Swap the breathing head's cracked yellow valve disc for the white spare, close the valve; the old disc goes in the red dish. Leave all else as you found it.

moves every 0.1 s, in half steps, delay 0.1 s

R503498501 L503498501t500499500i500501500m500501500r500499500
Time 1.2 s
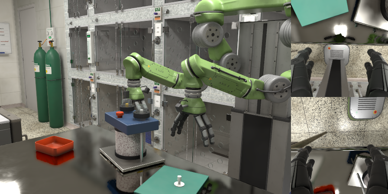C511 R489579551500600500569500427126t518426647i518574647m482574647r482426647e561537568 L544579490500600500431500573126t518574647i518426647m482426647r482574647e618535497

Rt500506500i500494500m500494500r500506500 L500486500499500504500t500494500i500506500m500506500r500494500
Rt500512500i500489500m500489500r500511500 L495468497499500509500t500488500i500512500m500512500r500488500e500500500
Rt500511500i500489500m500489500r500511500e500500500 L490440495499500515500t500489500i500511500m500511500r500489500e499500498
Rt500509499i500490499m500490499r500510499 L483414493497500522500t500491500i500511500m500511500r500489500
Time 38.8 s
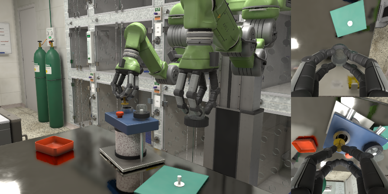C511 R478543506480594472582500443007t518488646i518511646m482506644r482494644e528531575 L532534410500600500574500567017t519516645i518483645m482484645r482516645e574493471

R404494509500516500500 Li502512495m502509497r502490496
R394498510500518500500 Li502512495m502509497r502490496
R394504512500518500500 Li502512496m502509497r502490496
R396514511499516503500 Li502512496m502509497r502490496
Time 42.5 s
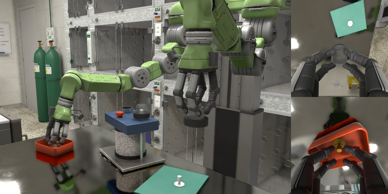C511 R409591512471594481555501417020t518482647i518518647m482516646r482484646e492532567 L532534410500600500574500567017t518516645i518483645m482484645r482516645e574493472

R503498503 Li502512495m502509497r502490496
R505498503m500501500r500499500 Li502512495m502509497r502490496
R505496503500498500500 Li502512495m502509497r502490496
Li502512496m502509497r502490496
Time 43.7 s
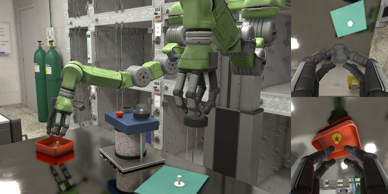C511 R413580510472594481557501418021t518482647i518518647m482518647r482482647e494531566 L532534410500600500574500567016t518516645i518483645m482484645r482516645e574493472

R573436455501484497500 Li502512496m502509497r502490496
R579438451501482497500 Li502512495m502509497r502490496
R579438451501484497500 Li502512495m502509497r502490496
R579438451501484497500 Li502512496m502509497r502490497
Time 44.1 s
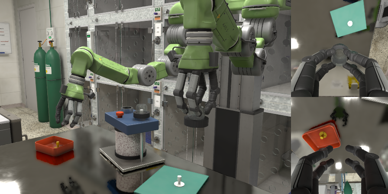C511 R427566501475594479566501425028t518478647i518522647m482522647r482478647e499530563 L532534410500600500574500567016t518516645i518483645m482484645r482516645e574493472

R579438453501484497500 Li502512496m502509497r502490497
R577436453501484497500 Li502512496m502509497r502490497
R577438453501484497500 Li502512495m502509496r502490496
R579442451502482499500 Li502512495m502509496r502490496
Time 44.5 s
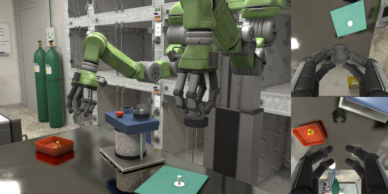C511 R443554490478595477574501433029t518478647i518522647m482522647r482478647e505526558 L532534410500600500574500567017t518516645i518483645m482484645r482516645e574493472

R582450450500482500500 Li502512495m502509497r502490496
R584462449499482498500 Li502512496m502509497r502490496
R588474448499482498500 Li502512496m502509497r502490496
R589484445499480498500 Li502512496m502509497r502490496
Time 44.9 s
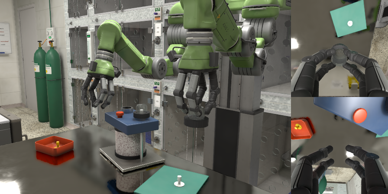C511 R460545479481595474582501443029t518478647i518522647m482522647r482478647e511521552 L532534410500600500574500567016t518516645i518483645m482484645r482515645e574493472

R591494445499480498500 Li502512495m502509497r502490496
R591498445499480498500e535488474 Li502512495m502509497r502490496e497502497
R591500445500480500500 Li502512495m502509497r502490496
R591498445498480501500 Li502512495m502509497r502490496
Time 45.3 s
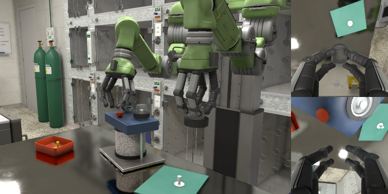C511 R480543466486595472589500455029t518478647i518522647m482522647r482478647e518519547 L532533410500600500574500567016t518516645i518483645m482484645r482515645e574493471

R592502446497480499500 Li502512496m502509497r502490496
R590510447497480499500 Li502512496m502509497r502490496
R584526449498482501500 Li502512496m502509497r502490496
R578546455498484501500 Li502512495m502509497r502490496
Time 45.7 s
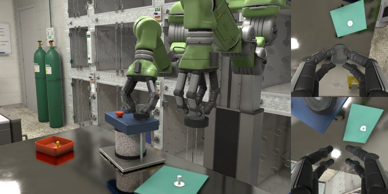C511 R499545454490595470595500468029t518478647i518522647m482522647r482478647e526518541 L532534410500600500574500567017t518516645i518483645m482484645r482515645e574493471

R569564460497486499500 Li502512495m502509497r502490496
R558578466496488499500 Li502512495m502509497r502490496
R553586470496488499500 Li502512495m502509496r502490496
R552590472497488499500 Li502512496m502509497r502490496
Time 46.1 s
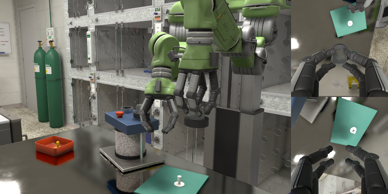C511 R513559445493595468597500478029t518478647i518522647m482522647r482478647e532522537 L532534410500600500574500567016t518516645i518483645m482484645r482515645e574493472

R550586473498490501500 Li502512496m502509497r502490496
R548582474496490501500 Li502512496m502509497r502490496
R541570478496490501500 Li502512495m502509497r502490496
R528550484 Li502512495m502509497r502490496
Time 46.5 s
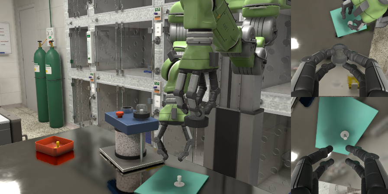C511 R523577438495594467599500486029t518478647i518522647m482522647r482478647e537527536 L532534410500600500574500567017t518516645i518483645m482484645r482515645e574493472

R516530492497496499500 Li502512495m502509497r502490496
R506512500497498499500 Li502512496m502509497r502490496
Li502512496m502509497r502490496
Li502512496m502509497r502490496
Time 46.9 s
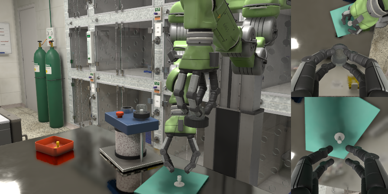C511 R526583436496594466599500488029t518478647i518522647m482522647r482478647e539528535 L532534410500600500574500567017t518516645i518483645m482484645r482515645e574493472

R499498504 Li502512495m502509497r502490496
Li502512495m502509497r502490496
Li502512495m502509497r502490496
R499498503 Li502512496m502509497r502490497
R497498505 Li502512496m502509497r502490497
R497498505 Li502512496m502509497r502490496
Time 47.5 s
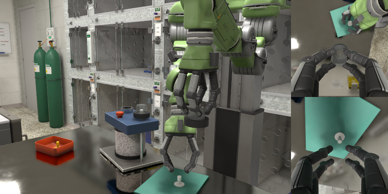C511 R526583436496594466599500488029t518478647i518522647m482522647r482478647e539528535 L532534410500600500574500567016t518516645i518483645m482484645r482515645e574493472

Li502512496m502509497r502490496
Li502512496m502509497r502490496
R501500504t500502500i500498500m500498500r500502500 Li502512495m502509497r502490496
R503512503t500503499i500495499m500495499r500505499 Li502512495m502509497r502490496
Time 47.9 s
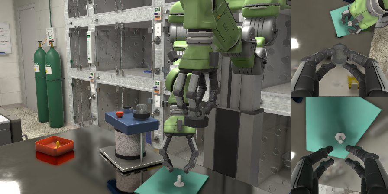C511 R526583436496594466599500488029t518478647i518522647m482522647r482478647e538528535 L532534410500600500574500567017t518516645i518483645m482484645r482515645e574493472

R506528504t500501500i500498500m500498500r500502500 Li502512495m502509496r502490496
R504534505t500501499i500497499m500498499r500502499 Li502512496m502509497r502490496
R502530506500502500500t500505499i500493498m500494498r500506498 Li502512496m502509497r502490496
R499516504t500503500i500496500m500496500r500504500 Li502512496m502509497r502490496
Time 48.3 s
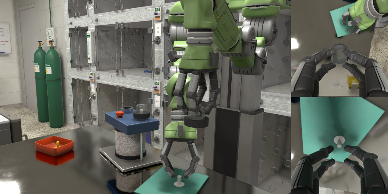C511 R527588436496594466599500488024t518480646i518519646m482519646r482481646e539529535 L532534410500600500574500567016t518516645i518483645m482484645r482515645e574493472

Rt500503501i500497501 Li502512495m502509497r502490496
R501498504498498501500t500502501i500498501m500498501r500502501 Li502512495m502509497r502490496
R501498504t500504501i500496501m500497501r500503501 Li502512495m502509497r502490496
Rt500505500i500495500m500496500r500504500 Li502512496m502509497r502490496
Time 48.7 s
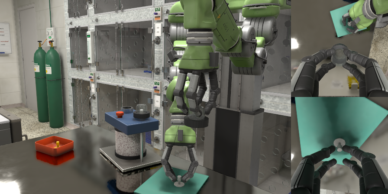C511 R527591436496594466599500487015t518484646i518514647m482515646r482485646e539530535 L532534410500600500574500567016t518516645i518483645m482484645r482515645e574493472

Rt500505500m500496500r500504500 Li502512496m502509497r502490496
Rt500503499i500496498m500497499r500503499 Li502512496m502509497r502490496
Rt500505497i500491496m500493497r500507497 Li502512495m502509496r502490496
R499496504t500509496i500486494m500489495r500511495 Li502512495m502510496r502490496
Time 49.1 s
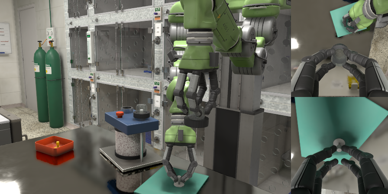C511 R527591436496594466599500488009t518487647i518512647m482511646r482489646e539530535 L532534410500600500574500567017t518516645i518483645m482484645r482515645e574493472

R499478504 Li502512495m502509497r502490496
R497456509500502500500t500509496i500486494m500492497r500508497 Li502512496m502509497r502490496
R487432523500504500500m500493497r500507497 Li502512496m502509497r502490496
R476416542502508499500 Li502512496m502509497r502490496
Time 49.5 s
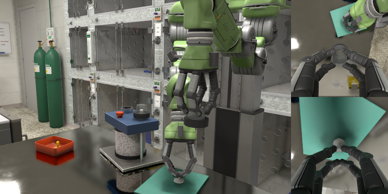C511 R526586437496594466599500488007t518488646i518511646m482506644r482494644e539530536 L532534410500600500574500567016t518516645i518483645m482484645r482515645e574493472

R469406552502510499500 Li502512495m502509497r502490496
R464406558500510500500 Li502512495m502509497r502490496
R463406561500512500500 Li502512495m502509497r502490496
R463406561502512499500 Li502512496m502509497r502490496
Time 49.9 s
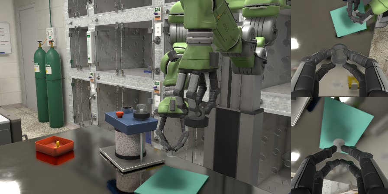C511 R520568446494594466598500481007t518488646i518511646m482506644r482494644e537531541 L532534410500600500574500567016t518516645i518483645m482484645r482515645e574493472

R463406561502512499500 Li502512496m502509497r502490496
R463406561503512501500 Li502512496m502509497r502490496
R463406559503512501500 Li502512495m502509497r502490496
R461406561502510499500 L500498506i502512495m502509497r502490496
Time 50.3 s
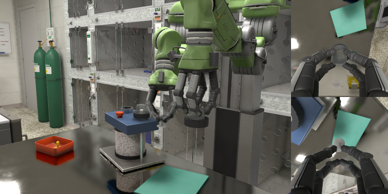C511 R513549458491594466596500473007t518488646i518511646m482506644r482494644e534527546 L532534410500600500574500567017t518516645i518483645m482484645r482515645e574493471

R457414567502512499500 L494498519500502500500i502512495m502509497r502490496
R454424576502514499500 L482498533i502512496m502509497r502490496
R447446587502518499500 L468496555i502512496m502509497r502490496
R441470595503518501500 L457496573500502500500i502512496m502509497r502490496
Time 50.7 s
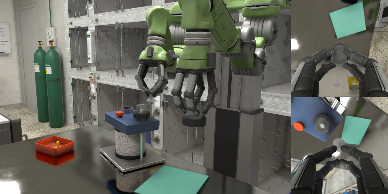C511 R504531471488594467594499465007t518488646i518511646m482506644r482494644e531519551 L531534413500600501575500566016t518516645i518483645m482484645r482515645e574494473

R436490599503518501500 L452498585500504500500i502512496m502509497r502490496
R438506599502520499500 L449498588i502512495m502509497r502490496
R442532593502520499500 L447498589500502500500i501512495m502509497r502490496
R447554583503516501500 L447498587500502500500i501512495m502509497r501490496
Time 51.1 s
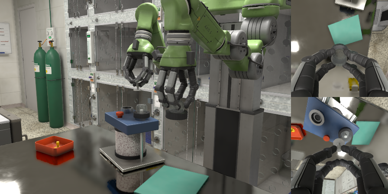C511 R492528491484594469588499453007t518488646i518511646m482506644r482494644e528519563 L521534429500600500576500565017t518516645i518483645m482484645r482515645e571497483

R459566566503512501500 L449500587502504499500i501512496m501509497r501490496
R470566550502510499500 L449500587502504499500i501512496m501509497r501490496
R483558531502506499500 L452498583i501512496m501509497r501490496
R492544515 L457498575500502500500i501512496m501509497r501490496
